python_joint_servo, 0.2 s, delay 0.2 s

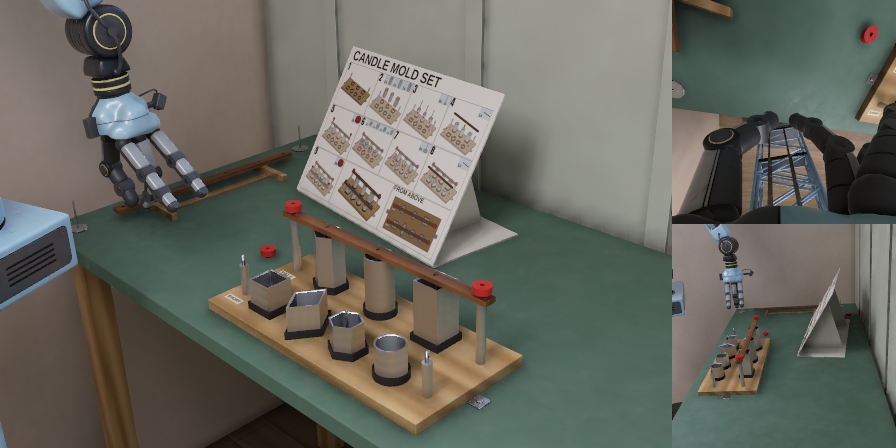R joints -57 20 -59 145 23 27 77, 421 -9 120, -1 -12 -99, -15 -98 12, 13, tips 0 -20 176, 30 125 157, 0 17 178, -30 123 159. Torso joints 519. Base. Camera -624 -1020 719, 77 47 -43, 50 -87 -5
arm.servo_j([-0.993, 0.347, -1.022, 2.532, 0.407, 0.463, 1.347])
arm.gripper.move(0.013)
arm.move_thumb(0.000, -0.020, 0.176)
arm.move_index(0.030, 0.125, 0.157)
arm.move_middle(0.000, 0.017, 0.178)
arm.move_ring(-0.030, 0.123, 0.159)
torso.move(0.519)
base.move(0.000, 0.000, 0.000)

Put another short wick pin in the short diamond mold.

arm.servo_j([-1.156, 0.424, -0.922, 2.428, 0.489, 0.538, 1.558])
arm.move_ring(-0.030, 0.127, 0.156)
